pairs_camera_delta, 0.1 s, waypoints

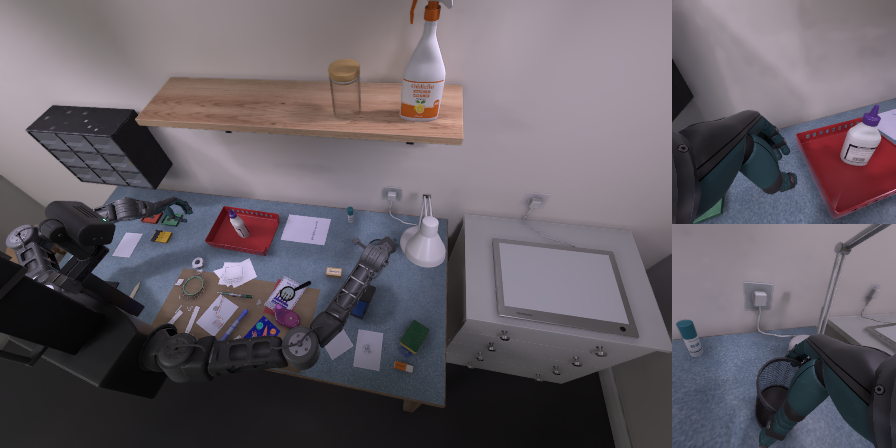R 164 102 1262, -15 31 94, 78 -55 30, 96, tips 15 -12 123, 22 106 124, 4 106 125, -13 107 122. L -633 -35 1367, 56 55 63, -23 82 -52, 29, tips 15 -25 125, 21 -69 125, 4 -69 125, -12 -69 122. Base. Camera 1181, -10 -57 -82

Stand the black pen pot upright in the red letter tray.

R: position x=+0 y=+0 z=+0 grip=-12 thumb thumb_x=+0 thumb_y=+10 thumb_z=+2 index index_x=+0 index_y=-11 index_z=+1 middle middle_x=+0 middle_y=-7 middle_z=+0 ring ring_x=+0 ring_y=-6 ring_z=+0 | L: position x=+0 y=+0 z=+0 grip=-1 index index_x=+0 index_y=+1 index_z=+0 middle middle_x=+0 middle_y=+0 middle_z=+0 ring ring_x=+0 ring_y=+0 ring_z=+0 | base forward=+0 left=+1 turn_left=+0.0
